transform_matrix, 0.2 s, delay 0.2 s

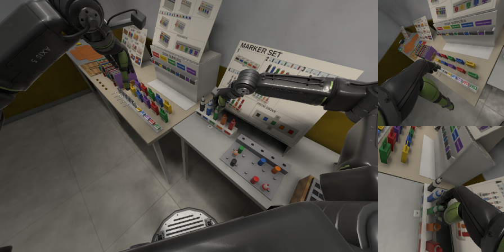R 530 -259 110, 0 0 -100, 99 11 0, 13, tips 14 33 124, 24 61 125, 6 61 125, -10 42 57, -22 41 52. L 555 98 301, 0 0 -100, -100 0 0, 96, tips 15 12 123, 21 -106 124, 4 -106 125, -13 -107 122, -28 -104 102. Base. Camera 99 -18 524, 64 -14 -75, -21 -98 0
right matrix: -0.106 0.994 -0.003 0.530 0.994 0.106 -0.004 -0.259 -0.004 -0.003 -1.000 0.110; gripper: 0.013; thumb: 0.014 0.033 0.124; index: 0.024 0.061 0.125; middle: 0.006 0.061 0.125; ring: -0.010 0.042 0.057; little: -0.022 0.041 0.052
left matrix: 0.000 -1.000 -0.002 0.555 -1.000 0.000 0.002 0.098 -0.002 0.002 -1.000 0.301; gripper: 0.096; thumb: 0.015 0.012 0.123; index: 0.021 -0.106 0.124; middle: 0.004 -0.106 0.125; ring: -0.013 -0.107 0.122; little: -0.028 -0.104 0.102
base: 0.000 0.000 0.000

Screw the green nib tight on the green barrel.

right matrix: 0.656 0.755 -0.004 0.532 0.755 -0.656 -0.001 -0.259 -0.003 -0.002 -1.000 0.110; gripper: 0.000; thumb: 0.016 0.048 0.119; index: 0.022 0.052 0.122; middle: 0.006 0.054 0.122; ring: -0.011 0.043 0.056; little: -0.021 0.041 0.052
left matrix: 0.000 -1.000 -0.001 0.555 -1.000 0.000 0.002 0.098 -0.002 0.001 -1.000 0.300
